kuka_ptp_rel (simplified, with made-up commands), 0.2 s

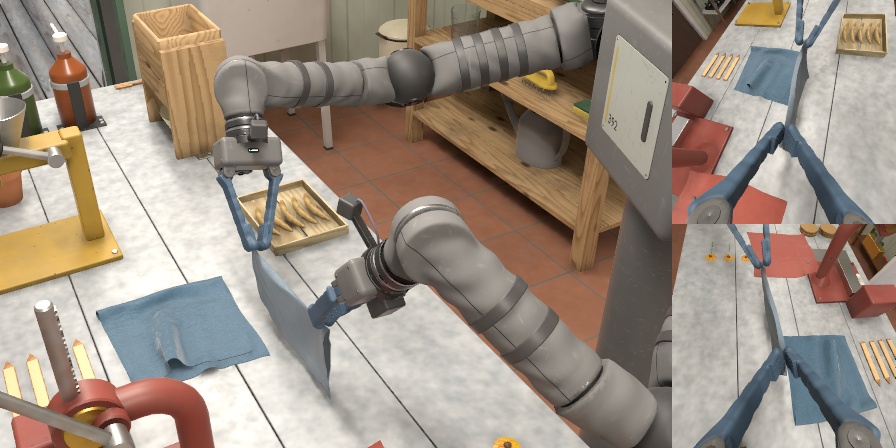R joints 74 9 -51 51 -125 102 -112, 682 34 1008, -2 64 -77, 91 33 24, 1. L joints 38 42 -21 111 -147 102 -58, 596 217 1008, 48 -46 -75, -84 -49 -24, 1. Camera 640 1046 1701, -7 -83 -55, -99 10 -3

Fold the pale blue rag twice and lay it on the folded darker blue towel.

R: GRIP(0.0)
L: GRIP(5.5)
